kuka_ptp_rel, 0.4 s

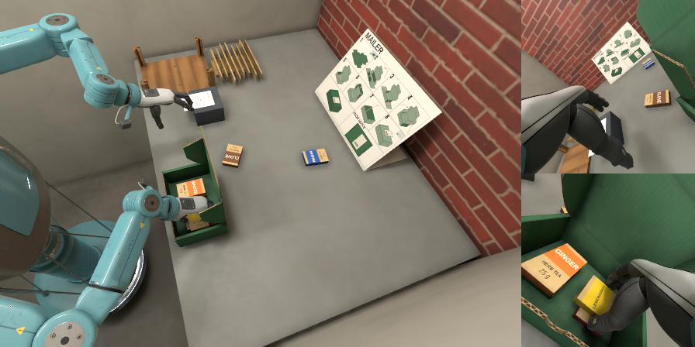R joints 70 37 -74 101 33 -74 65, 577 -156 819, 0 0 -100, 100 -1 0, 67, tips 15 5 124, 21 87 125, 4 88 125. L joints 92 33 -86 111 32 -91 88, 589 135 950, 25 6 -97, -95 -21 -25, 96, tips 15 8 124, 21 -103 125, 4 -102 125. Torso joints 244. Base. Camera 622 -494 1617, 20 46 -87, 94 -33 5

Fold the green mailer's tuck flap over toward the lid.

R: PTP_REL {A1 4.02, A2 0.89, A3 0.50, A4 2.55, A5 3.98, A6 -3.37, A7 -0.31}
L: PTP_REL {A1 0.79, A2 -1.94, A3 -0.15, A4 -0.50, A5 -1.45, A6 -0.34, A7 0.19}
L: GRIP(87.2)
L: SET_thumb({thumb_x 0.0, thumb_y -8.5, thumb_z 0.9})
L: SET_index({index_x 0.0, index_y 3.9, index_z 1.0})
L: SET_middle({middle_x 0.0, middle_y 1.5, middle_z 0.0})
SET_torso({t1 0.9})
